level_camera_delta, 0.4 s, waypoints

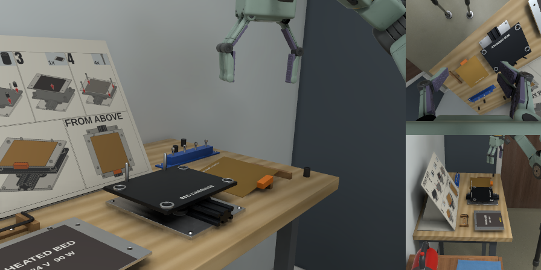R 95 42 660, 0 100 0, -97 0 -24, 100. Base. Camera 259, 1 21 98, 100 -5 0

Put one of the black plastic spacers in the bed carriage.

R554548560500498499442 B500500500
